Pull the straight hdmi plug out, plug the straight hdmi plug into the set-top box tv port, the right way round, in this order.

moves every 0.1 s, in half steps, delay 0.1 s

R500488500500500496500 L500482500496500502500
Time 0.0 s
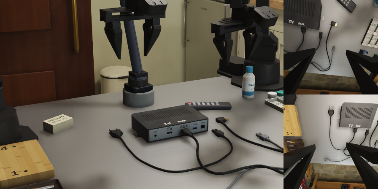C519 R495567517499600500585501552066 L560579544501600501586499551066

R512496503498486496500 L502482502
R528508509496464494500 L508480504
R545520514494440492500 L514480509
R555524519493424490500 L521480513
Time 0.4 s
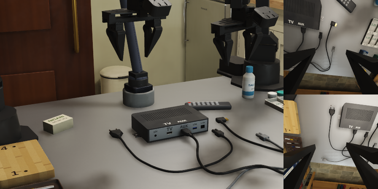C519 R496568517499600500582501558066 L560579544501600501586498551066

R559530523495412488500 L525474515
R559538527497404486500 L527468517
R562544529499394484500 L529470517
R560550529501388484500 L529472517
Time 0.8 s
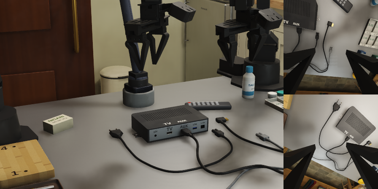C519 R506575521505600498537500593066 L564580546501600503586497551066

R559554527503384484500 L527472515
R559556523505382482500 L523472513
R559556519509380482500 L517472511
R559554517511380481500 L510472507
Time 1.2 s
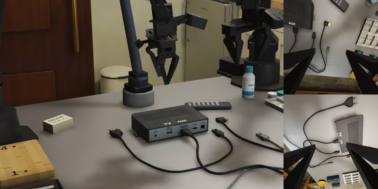C519 R515585525512599506468498595066 L568580549501600503586497551066

R553554513513382483500
R547552516515382485500
R539554516517386487500
R533554516518390491500
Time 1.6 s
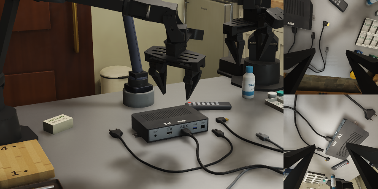C519 R522596528508597521413497549066 L569580549501600503586497551066

R527554515518398495500
R521552515516404497500
R515546511514414499500
R512538505512424499500
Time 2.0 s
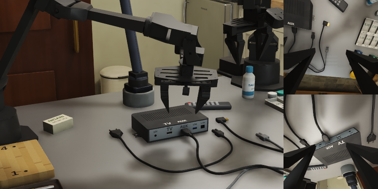C519 R525607530493595531401497490066 L569580549501600503586497551066

R510524505508444500500
R508510504
hold
hold
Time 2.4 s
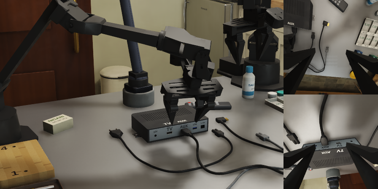C519 R526613530483593532408496461066 L569580549501600503586497551066

R508488504500498496472
R512492507
R519496511502496494500
R521502517504496492500
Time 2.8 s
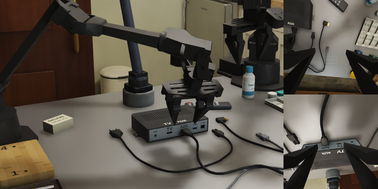C519 R527614531483593532408496461051 L569580549501600503586497551066

R519508519504494492500
R515516521504496494500
R509524524504496496500
R505526524506496496500
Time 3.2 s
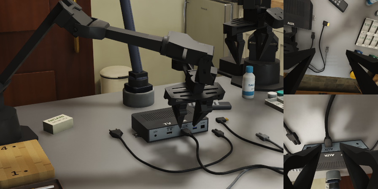C519 R528617533483593533409498458038 L569580549501600503586497551066

R503526522506494496500
R503520518
R503516514504496494500
R503508512
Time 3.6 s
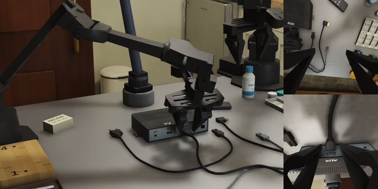C519 R528622535483592535410500456038 L569580549501600503586497551066

hold
hold
hold
R508484502500500496492
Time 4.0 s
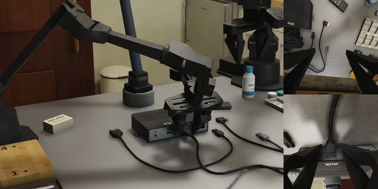C519 R528624536484592535410501456038 L569580549501600503586497551066

R510480499500500496462
R510478497
R510480497
hold
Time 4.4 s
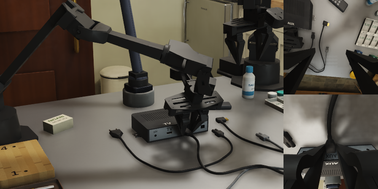C519 R528624536484592535410501456020 L569580549501600503586497551066

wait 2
R511472471498506492500
R513462443495510490500
R512460421493516488500
R513460401493518488500
R512460391491520488500
R512462385
R512472381491520490500
R512482379492520492500
R512484377
R512484375
R513484373
R513482373489522491500 L502472502492500502500
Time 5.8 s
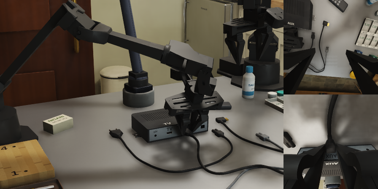C519 R528624536483592535411501455019 L569580549501600503586498551066

R516482375491522490500
R516482377491520490500
R518482379
hold
hold
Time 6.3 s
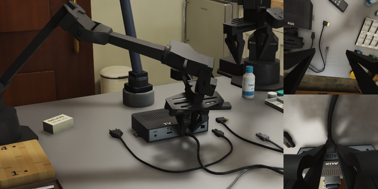C519 R528624536483592535411501455019 L569580549501600503586498551066

R513472405491518488500
R510464423493514488500
R509462409491516488500
R508462389489520489500
R508462379489522489500
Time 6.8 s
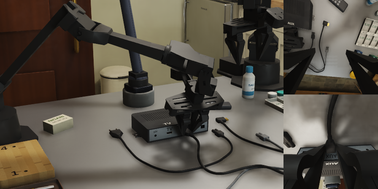C519 R528624536483592535411501455019 L569580549501600503586498551066

R508464373
R509472371489522491500
R509482369490522493500
R509482367
R511482365
R513482361
hold
R515482363489522491500
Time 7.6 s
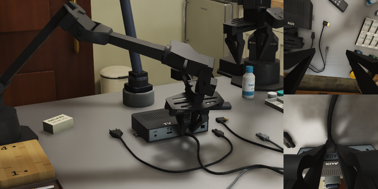C519 R528624536482592535411500455019 L569580549501600503586498551066

R517482367489520491500
R517482369
R517482369489522489500
hold
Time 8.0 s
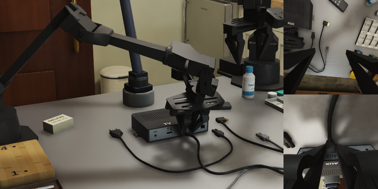C519 R528624536481592535411499454019 L569580549501600503586498551066

hold
R513470397491518488500
R510462417491514488500
R509460401491518488500
R508458379489522489500
R507460367489524489500
R507462361
R507470359489524491500
R507480357490524493500
R509482357
R511482355
R512482351
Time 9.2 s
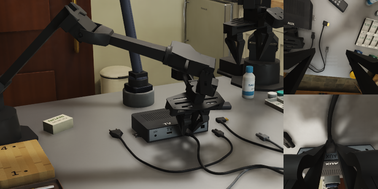C519 R528624536481592535411499454019 L569580549501600503586498551066

hold
R514482353
R515482357489524489500
hold
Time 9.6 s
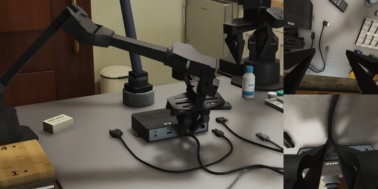C519 R528624536480591536412499453019 L569580549501600503586498551066

hold
R512472389491520488500
R509464411491516488500 L502474500
R509462393489520489500
R507462369489524489500
R507462357487526489500
R506464349
R506472347488526491500
R506482345488526493500
R508484343
R510484341
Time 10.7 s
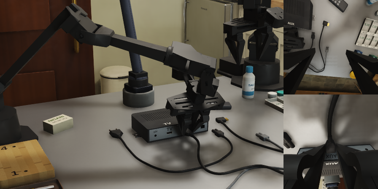C519 R528624536480591536411499454019 L569580549501600503586498551066

R510484339
R506480500500500494500 L500484498496500502500
hold
hold
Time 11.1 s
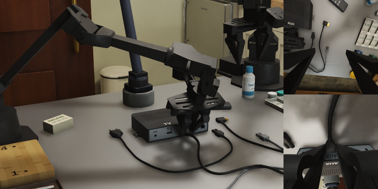C519 R528624536479591536411498453019 L569580549501600503586498551066

L500484498
hold
R506478496
R504474462496506492500 L500484498
R502470420493514490500
R500468384489520491500
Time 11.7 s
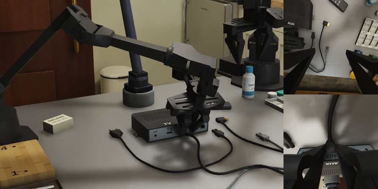C519 R528624536480591536411498454019 L569580549501600503586498551066

R498468352488526491500
R498468338488526491500
R499468330486528491500
R499478326486528493500
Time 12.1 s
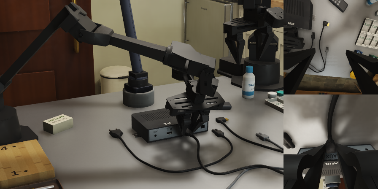C519 R528624535481592535411499455019 L569580549501600503586498551066

R499488326486526495500
R506480500500500494500
R506480504
hold
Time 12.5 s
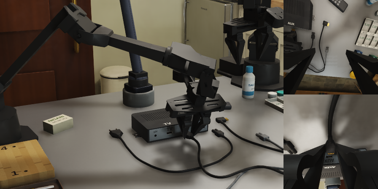C519 R529624529483592534409499458019 L569580549501600503586498551066

hold
hold
R496472500
R487466489504498494500
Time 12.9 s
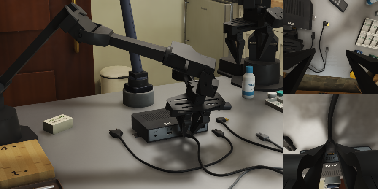C519 R529624534482592535410499456019 L569580549501600503586498551066

R477462481
R477458477503498490500
R481460479503500490500
R485464483503500490500
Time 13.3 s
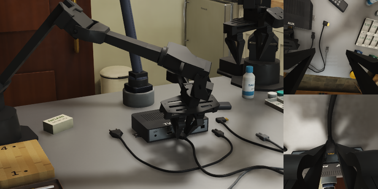C519 R524624531480591536411499454019 L569580549501600503586498551066

R492466492
R496466502504500492500
R501466510
R503466514
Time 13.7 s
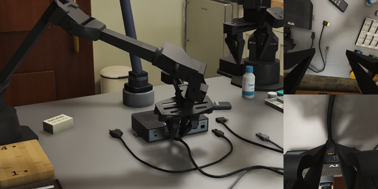C519 R521624530480590538411500454019 L569580549501600503586498551066

R505466514
R505466518
R505466518500500492500
hold
